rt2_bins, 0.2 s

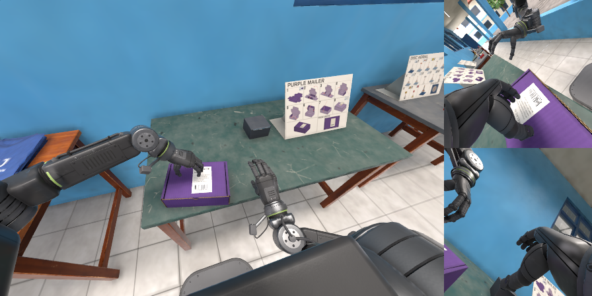R 367 -198 944, 90 -2 -44, 44 3 90, 66, tips 12 0 105, 18 79 105, 3 78 105, -11 79 102, -23 78 90. L 445 12 912, 0 0 -100, 21 98 0, 56, tips 12 -6 105, 18 -73 105, 2 -76 106, -11 -74 102, -23 -76 91. Base. Camera 129 -23 1373, 65 -18 -74, -27 -96 0

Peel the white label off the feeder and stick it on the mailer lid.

0 127 128 128 128 128 128 45 128 128 128 128 128 128 128 128 128 128 128 128 128 128 128 132 164 141 128 128 128 61 128 131 128 128 124 128 128 125 128 128 123 128 128 124 127 128 128 128
